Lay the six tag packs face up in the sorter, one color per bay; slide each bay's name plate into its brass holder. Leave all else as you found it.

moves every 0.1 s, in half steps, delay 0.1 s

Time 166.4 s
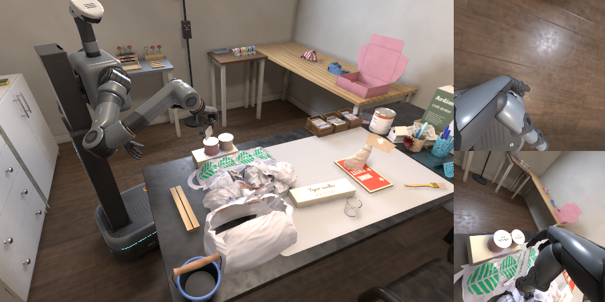C536 R478641482515599495549496587043t517506623i527586625m506544570r487541563e383629441 L343769621590541485536411472096t517513622i529394623m506393625r482393621e273658581

hold
hold
B504500500
B511500500
B519500500
B526500500
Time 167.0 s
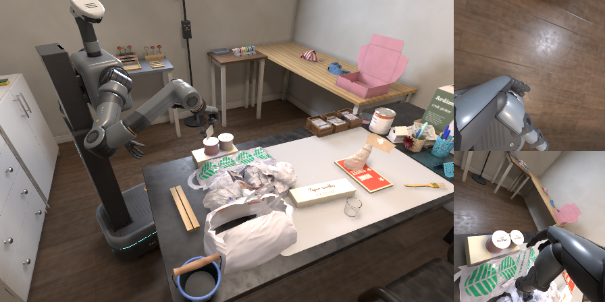C536 R480641483516599496549496587043t517506623i527586625m506544570r487541563e385629442 L346768623590540485535411472096t517513622i529394623m506393625r482393621e274658582

B533500500
B540500500
B547500500
B553500500
B557500499
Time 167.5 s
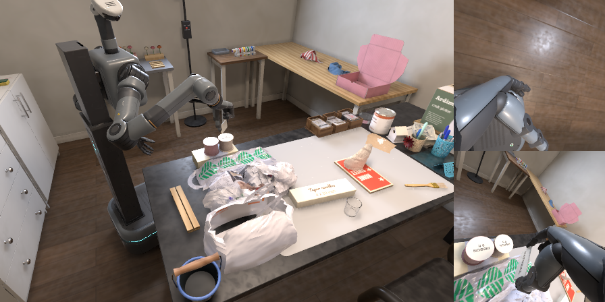C536 R497641496516599496549496587043t517506623i527586625m506544570r487541563e400629454 L362768635590540485535411472096t517513622i529394623m506393625r482393621e289658594

B562500499
B565500499
B568500500
B570500500
B571500500
